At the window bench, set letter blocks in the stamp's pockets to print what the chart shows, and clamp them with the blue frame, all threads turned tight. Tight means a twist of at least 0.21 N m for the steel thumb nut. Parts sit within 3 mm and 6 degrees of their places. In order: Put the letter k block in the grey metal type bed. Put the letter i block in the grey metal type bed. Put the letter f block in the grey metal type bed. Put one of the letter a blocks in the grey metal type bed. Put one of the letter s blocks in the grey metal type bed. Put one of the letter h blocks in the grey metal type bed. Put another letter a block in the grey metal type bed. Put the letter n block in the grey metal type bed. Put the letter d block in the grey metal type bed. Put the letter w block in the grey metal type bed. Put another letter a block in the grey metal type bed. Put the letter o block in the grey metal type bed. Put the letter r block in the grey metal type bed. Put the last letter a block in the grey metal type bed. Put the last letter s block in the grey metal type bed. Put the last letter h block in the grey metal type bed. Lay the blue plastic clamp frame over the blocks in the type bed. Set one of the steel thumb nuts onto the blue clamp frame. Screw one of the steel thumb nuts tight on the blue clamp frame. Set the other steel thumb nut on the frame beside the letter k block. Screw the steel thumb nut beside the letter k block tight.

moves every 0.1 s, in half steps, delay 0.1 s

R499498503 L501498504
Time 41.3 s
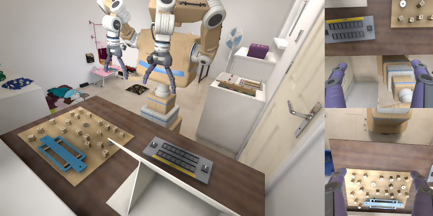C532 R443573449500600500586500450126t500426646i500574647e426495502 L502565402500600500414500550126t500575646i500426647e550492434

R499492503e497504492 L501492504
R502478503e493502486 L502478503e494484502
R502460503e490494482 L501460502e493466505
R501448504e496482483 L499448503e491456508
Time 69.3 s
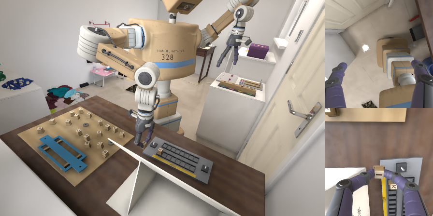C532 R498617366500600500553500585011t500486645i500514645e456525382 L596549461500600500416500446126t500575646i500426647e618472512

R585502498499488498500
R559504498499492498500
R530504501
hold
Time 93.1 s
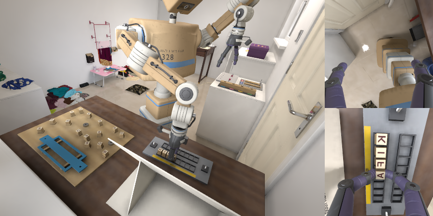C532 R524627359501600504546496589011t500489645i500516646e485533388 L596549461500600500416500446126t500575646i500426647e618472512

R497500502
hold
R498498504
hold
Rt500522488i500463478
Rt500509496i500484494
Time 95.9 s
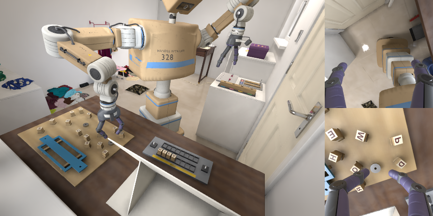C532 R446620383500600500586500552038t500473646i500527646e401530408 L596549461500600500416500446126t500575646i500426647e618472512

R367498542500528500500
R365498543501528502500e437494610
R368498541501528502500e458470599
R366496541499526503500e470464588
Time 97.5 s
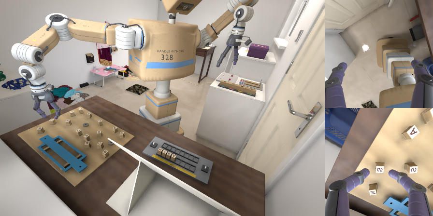C532 R369622407500600500600500499038t500473646i500527646e384523450 L596549461500600500416500446126t500575646i500426647e618472512

hold
R504496499
hold
hold
hold
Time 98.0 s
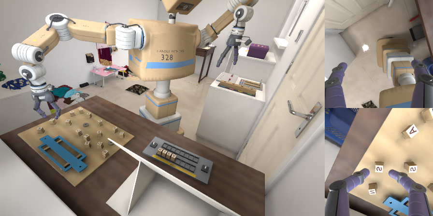C532 R369621406500600500600500499038t500473646i500527646e384523450 L596549461500600500416500446126t500575646i500426647e618472512

R502506503500502500500t500506500i500495500
R502516503
R502522503t500506500
R499522503t500506500i500495500
R499516503t500506500
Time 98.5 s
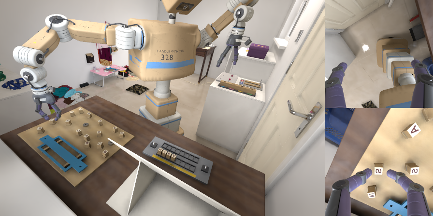C532 R369625406500600500600500499027t500480646i500523646e384525449 L596549461500600500416500446126t500575646i500426647e618472512

R499508503t500506500i500496500
R501502502t500506500i500495500
Rt500506500
Rt500502499i500499499
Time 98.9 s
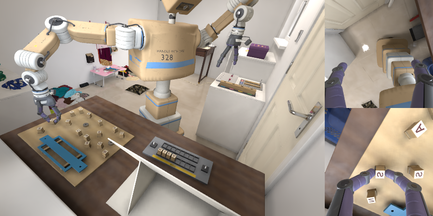C532 R369628406500600500600500499015t500487647i500519647e384526448 L596549461500600500416500446126t500575646i500426647e618472512

R499494503t500512494i500482492
R499484503t500522487i500466482
R502472503t500529482i500457473
R512458499499492498500
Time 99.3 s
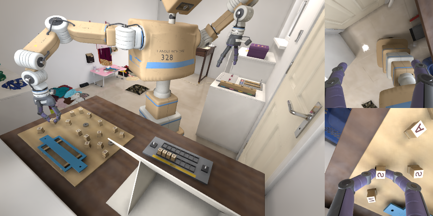C532 R369627406500600500600500499012t500489645i500517646e384526449 L596549461500600500416500446126t500575646i500426647e618472512

R525450495499482498500
R551460487500462500500
R579478480500442500500e500492490
R606490471500420500500e503500472
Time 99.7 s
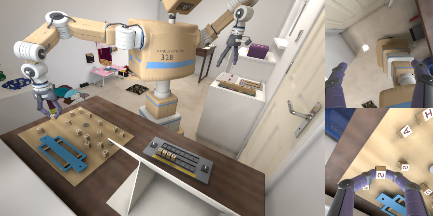C532 R377618404500600500598500518011t500489645i500517645e384521450 L596549461500600500416500446126t500575646i500426647e618472512

R619496465500408500500e507502449
R631498464502402499500e512506432
R631496464502402499500e514510425
R633496465499400498500e525518413
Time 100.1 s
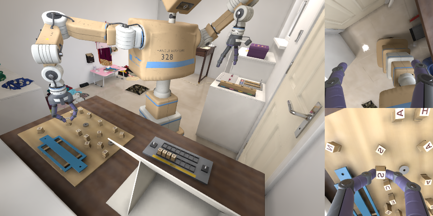C532 R401618396499600500567500574011t500489645i500517645e386522437 L596549461500600500416500446126t500575646i500426647e618472512

R631498464499400498500e534524404
R632498463501400497500e547532398
R631496464502402499500
R629496465500402500500
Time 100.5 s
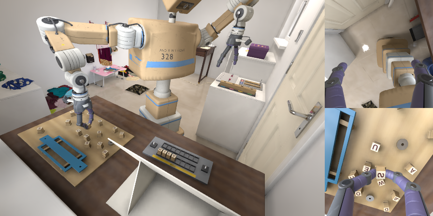C532 R425618389500600500510500599011t500490645i500517645e391526422 L596549461500600500416500446126t500575646i500426647e618472512

R629496465499402498500
R632498463499400498500
R632498466500402500500e608510410
R635496464500400500500e620482416
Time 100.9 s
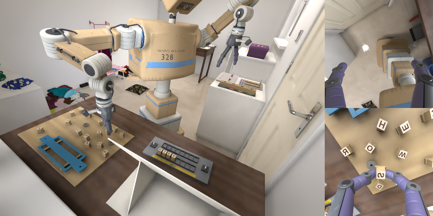C532 R452618381500600500443500582011t500490645i500517645e407532401 L596549461500600500416500446126t500575646i500426647e618472512

R631494464499400498500e629460427
R628494464497400499500e631464444
R629494463497400499500e636478458
R628496464499402498500e635488471
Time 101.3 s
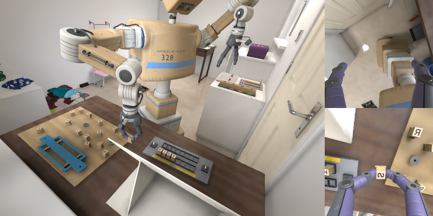C532 R483618371499600500401499515011t500490645i500517645e440526384 L596549461500600500416500446126t500575646i500426647e618472512

R629498465499402498500
R631496464499402498500
R629498465499402498500
R615498470499412498500
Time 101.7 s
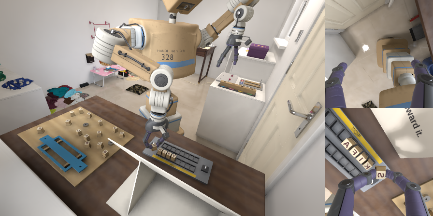C532 R510618363499600501415500447011t500490645i500517646e470524384 L596549461500600500416500446126t500575646i500426647e618472512

R598502474499424498500
R570504482499444498500
R542506491499466498500
R518504498499484498500
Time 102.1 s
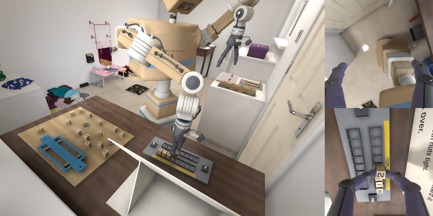C532 R528618358499600501450500413011t500490645i500517646e491527391 L596549461500600500416500446126t500575646i500426647e618472512

hold
hold
hold
hold
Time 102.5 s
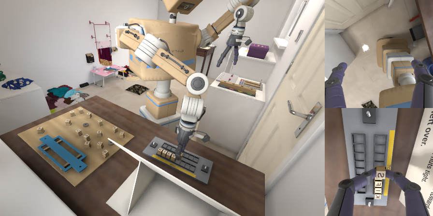C532 R530619357500600500454500411011t500490645i500517646e492527391 L596549461500600500416500446126t500575646i500426647e618472512

hold
R495498503
R493498505
R493496505
R495496503t500527484i500458473
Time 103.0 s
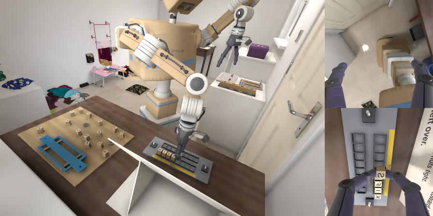C532 R529619357500600500454500411011t500490645i500517646e491527391 L596549461500600500416500446126t500575646i500426647e618472512

hold
hold
R498500508496500501500
R501502512494498502500
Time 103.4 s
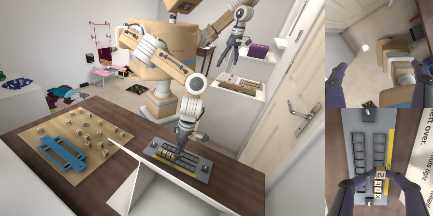C532 R529619358500600499454499411011t500490645i500517646e490527390 L596549461500600500416500446126t500575646i500426647e618472512

R501508509
R499514506
R497522502
R497522502
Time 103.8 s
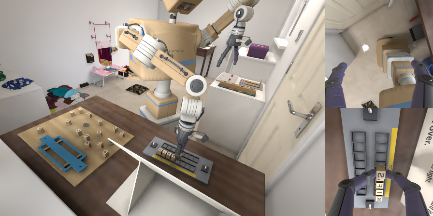C532 R529623358499600498454498411011t500490645i500517646e491529391 L596549461500600500416500446126t500575646i500426647e618472512

R498518504
R498510504
R498506501
R497506502
